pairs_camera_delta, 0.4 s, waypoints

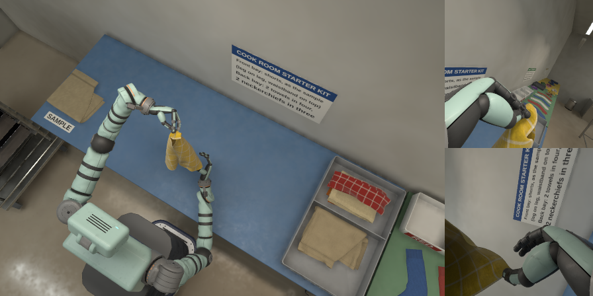R -114 50 1502, -59 -69 -42, 68 -70 20, 33, tips 13 18 104, 18 63 105, 3 65 105. L -168 -61 1129, 40 92 2, -92 40 -6, 0, tips 10 -40 101, 17 -33 102, 2 -44 108. Base. Camera 1707, -2 -34 -94

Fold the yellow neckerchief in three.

R: position x=-13 y=-15 z=-9 grip=+9 thumb thumb_x=-1 thumb_y=-6 thumb_z=+0 index index_x=+0 index_y=+4 index_z=+0 middle middle_x=+0 middle_y=+2 middle_z=+1 | L: position x=+0 y=+0 z=+0 thumb thumb_x=+8 thumb_y=-25 thumb_z=-16 index index_x=-3 index_y=+16 index_z=-10 middle middle_x=+2 middle_y=+17 middle_z=-10 | base forward=+0 left=+0 turn_left=+0.0
